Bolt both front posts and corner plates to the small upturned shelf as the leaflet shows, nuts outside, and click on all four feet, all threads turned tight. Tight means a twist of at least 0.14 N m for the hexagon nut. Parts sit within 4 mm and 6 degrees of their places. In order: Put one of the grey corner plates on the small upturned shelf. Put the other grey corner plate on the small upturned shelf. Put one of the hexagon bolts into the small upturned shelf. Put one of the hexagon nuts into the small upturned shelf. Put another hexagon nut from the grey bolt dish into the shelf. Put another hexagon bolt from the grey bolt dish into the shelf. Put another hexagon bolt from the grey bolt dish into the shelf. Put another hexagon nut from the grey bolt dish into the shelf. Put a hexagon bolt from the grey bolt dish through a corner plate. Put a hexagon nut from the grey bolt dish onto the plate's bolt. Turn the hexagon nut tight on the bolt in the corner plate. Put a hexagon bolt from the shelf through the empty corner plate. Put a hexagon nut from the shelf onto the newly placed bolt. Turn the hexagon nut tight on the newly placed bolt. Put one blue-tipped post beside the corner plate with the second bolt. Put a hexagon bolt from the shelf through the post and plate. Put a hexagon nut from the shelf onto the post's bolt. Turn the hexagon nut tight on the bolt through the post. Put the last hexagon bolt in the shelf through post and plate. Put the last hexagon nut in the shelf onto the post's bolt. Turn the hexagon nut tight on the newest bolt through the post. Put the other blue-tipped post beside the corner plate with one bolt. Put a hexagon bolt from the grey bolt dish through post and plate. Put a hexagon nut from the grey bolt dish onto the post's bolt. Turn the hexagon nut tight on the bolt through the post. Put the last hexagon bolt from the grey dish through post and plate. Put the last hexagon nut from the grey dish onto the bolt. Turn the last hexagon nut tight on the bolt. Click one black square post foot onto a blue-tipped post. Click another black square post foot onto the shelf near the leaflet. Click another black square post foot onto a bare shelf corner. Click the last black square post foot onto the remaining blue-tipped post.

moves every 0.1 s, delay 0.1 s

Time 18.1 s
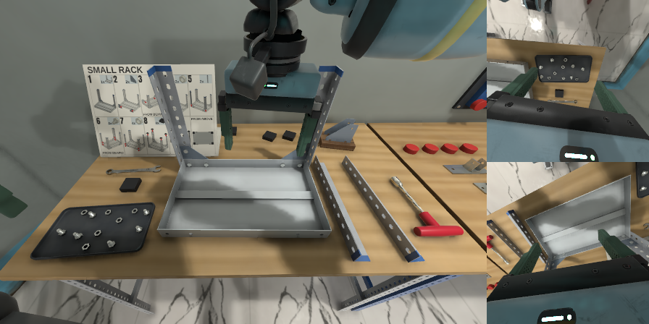C544 R509551308501600500401501514110e578508277 L407556285500600500401500514110e359511227 E508544

hold
R500498500 L500498500
R500492500e500504504 L500492500e500493499
R500484499e499503506 L500485500e500485498
R500478499501500500500e498497505 L500478500501500500500e500480498
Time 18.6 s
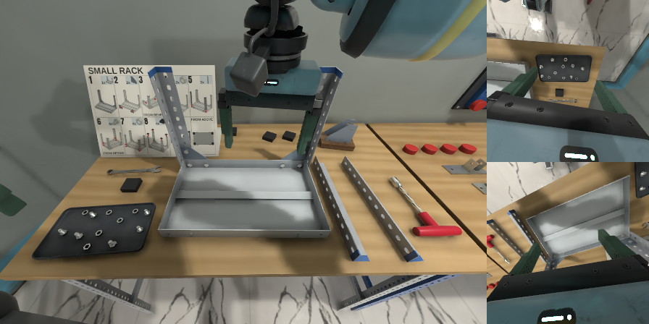C544 R509550309500600500401500514110e579510278 L407555286500600500401500514110e359512227 E508544

R500473500e496491502 L500473499e500477498
R500475500e496487500 L500475499e500476498
R500477499e497485499 L500478500e500477498
R500480499e497485498 L500480500e500479499
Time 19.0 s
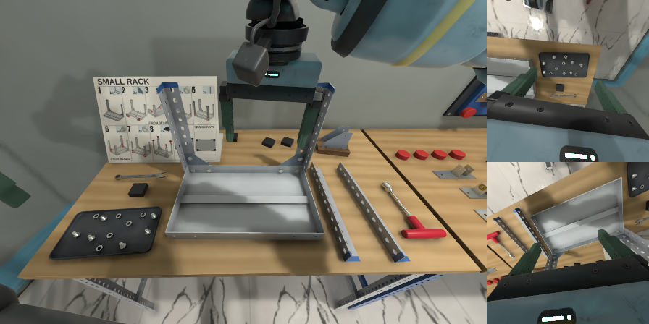C544 R509548311501600501401500514110e578516282 L408554288500600501401500514110e360512229 E508544

R500482500e498485498 L500482500e499480498
R500481500e497485498 L500481500501500500500e499479498
R500478500501500500500e497483496 L500479500e500476498
R500480500e497482495 L500480499e500475498
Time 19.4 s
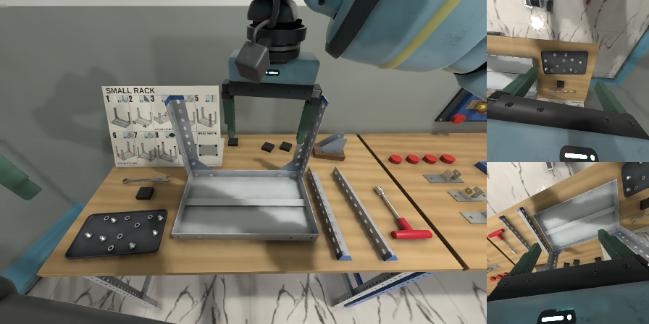C544 R510549315501600501401500514110e577519285 L408555292500600502401500514110e360512232 E508544

R500481499e497482495 L500480499e500474499
R500480500e496481494 L500479501e501472499
R500483501499500500500e496483493 L500482501499500500500e501472500
R501492502e496489494 L500490501e501475501
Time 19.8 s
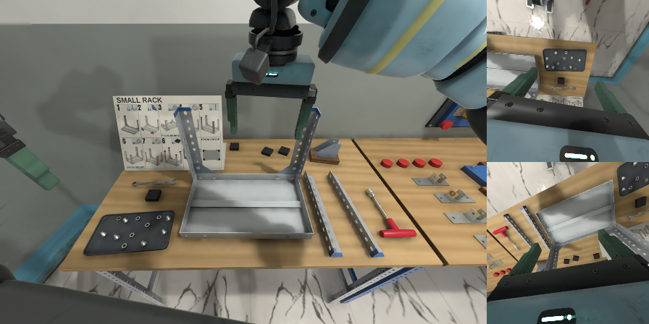C544 R511551321501600502401500514110e577522289 L409558298500600501401499514110e361512238 E508544

R500500502499500500500e498498497 L501498502499500500500
R500504501e498504501
R500503501499500500500
hold
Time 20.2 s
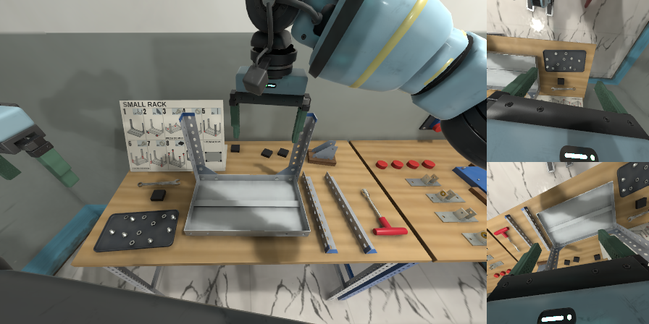C544 R511557326501600500401501514110e576526291 L410562303499600499401499514110e363510243 E508544

hold
hold
L499500500
L498500501500501500500
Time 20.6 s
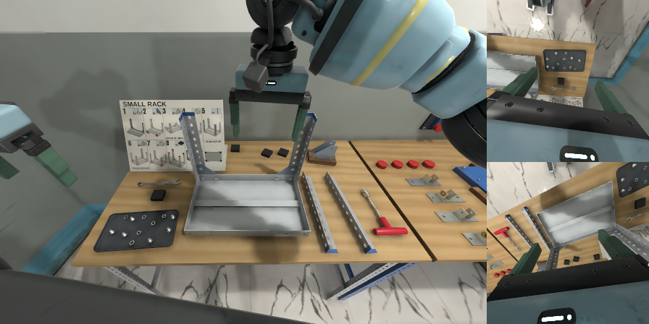C544 R511556326500600500401500514110e576526292 L410562303499600500401499514110e362510242 E508544

L495500501501503500500
L492500501501504501500e498502495
L489501501501506502500e499500493
L486502502502508502500e499501491
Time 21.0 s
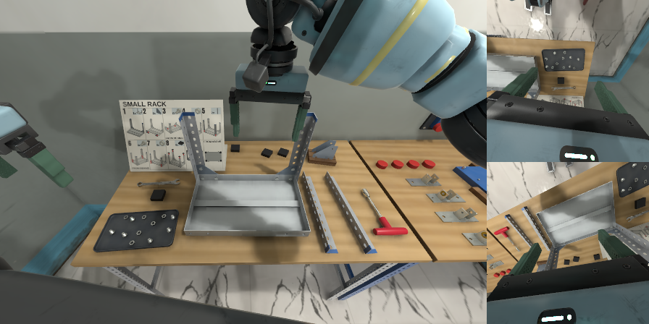C544 R511556326500600500401501514110e576526292 L407562303499600501402499519110e362512242 E508544

L483502502502509502500e497503490
L481503502502510502500e497504489
L479504501502512503500e497505488
L477506501502513504500e496507488
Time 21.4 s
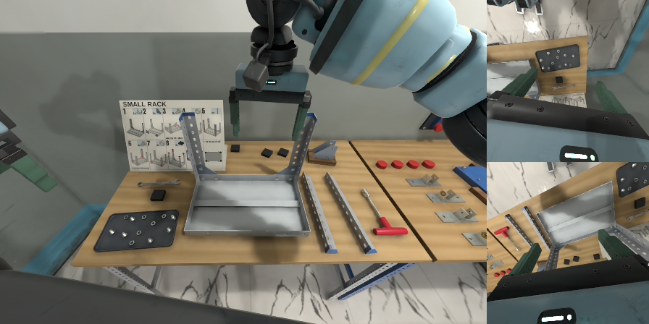C544 R511556326500600500401500514110e576525291 L400563304496600504406495533110e361513237 E508544

L475505501502515504500e496508486
L473507500501516504500e496509487
L473510499501517504500e495512485
L472510498501518504500e496512486
